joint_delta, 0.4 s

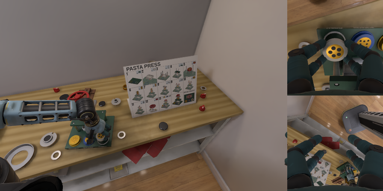R joints 113 70 -72 130 -56 114 90, 300 -238 425, 0 -1 -100, -93 36 0, 50, tips 19 -33 131, 19 33 131, -19 32 131, -19 -33 131. L joints 72 80 -103 123 -113 65 158, 352 318 71, 3 0 -100, -33 94 -1, 33, tips 19 25 131, 19 -24 130, -19 -25 130, -19 25 130. Torso joints 792. Base. Head 17 46. Camera 130 24 668, 66 20 -72, 29 -96 0

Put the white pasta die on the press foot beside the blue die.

R500500500500500500500501t500500500i500500500m500500500r500500500 L495498498498494493502485t500495499i501508498m501510498r501491498 B500500500
